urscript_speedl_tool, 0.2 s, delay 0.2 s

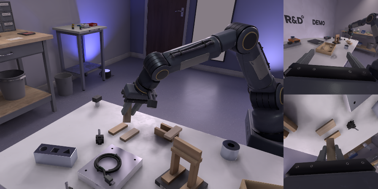R -37 407 698, -40 88 26, -86 -27 -43, 27. L 777 308 391, -99 7 -9, -9 0 100, 110. Base. Camera 493, 1 43 90, 100 -3 0

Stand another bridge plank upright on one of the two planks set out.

speedl(in_tool([-0.016, 0.040, 0.028, -0.03, -0.39, -0.58]), a=5) # right
rq_move(206) # right
speedl(in_tool([0.000, 0.000, 0.000, 0.00, 0.00, 0.00]), a=5) # left
rq_move(0) # left
set_base([0.000, 0.000, 0.00])
